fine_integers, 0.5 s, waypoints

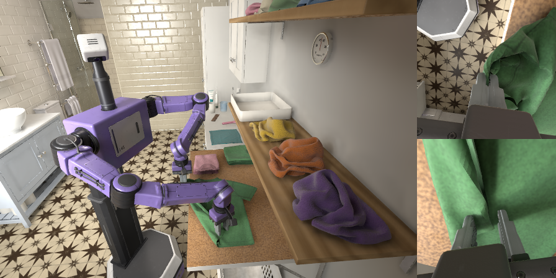R 611 -87 883, 0 0 -100, 54 84 0, 32. L 347 77 930, 0 0 -100, 90 43 0, 4. Base. Camera 815 -671 1647, -35 81 -47, 93 38 -3
61119,-8750,88298,-8751,-30154,-30,3186,34736,7711,92953,16691,26585,25,376,0,0,0

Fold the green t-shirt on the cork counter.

61112,-8708,88290,-8774,-30193,45,2443,34730,7716,92953,16698,26597,-1,1,-2,0,1
